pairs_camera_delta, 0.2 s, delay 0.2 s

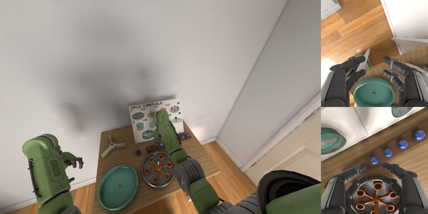R 5 259 783, 1 79 62, 99 8 -11, 37, tips 18 -27 147, 18 26 147, -18 26 146, -18 -26 146. L -473 353 580, 0 79 61, 14 -61 78, 42, tips 19 29 146, 18 -29 146, -18 -29 146, -18 29 146. Base. Camera 754, 0 -79 -61

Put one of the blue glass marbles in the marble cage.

R: position x=+0 y=+31 z=+24 rotation rx=-0.1 ry=-0.3 rz=+0.3 grip=-8 thumb thumb_x=+0 thumb_y=+5 thumb_z=+0 index index_x=+0 index_y=-5 index_z=+0 middle middle_x=+0 middle_y=-4 middle_z=+0 ring ring_x=+0 ring_y=+5 ring_z=+0 | L: position x=+0 y=+0 z=+0 grip=+1 thumb thumb_x=+0 thumb_y=+0 thumb_z=+0 index index_x=+0 index_y=-1 index_z=+0 middle middle_x=+0 middle_y=+0 middle_z=+0 ring ring_x=+0 ring_y=+0 ring_z=+0
